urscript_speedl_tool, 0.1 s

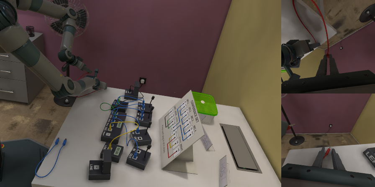R -145 933 1601, 26 58 78, 95 0 -31, 30. L -254 812 1593, 53 63 57, -73 0 68, 10. Base. Camera 949, 8 51 86, 99 -15 0

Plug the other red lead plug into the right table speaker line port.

speedl(in_tool([0.000, 0.000, 0.000, 0.00, 0.00, 0.00]), a=5) # right
rq_move(247) # right
speedl(in_tool([0.000, 0.000, 0.000, 0.00, 0.00, 0.00]), a=5) # left
rq_move(255) # left
set_base([0.000, 0.000, 0.00])
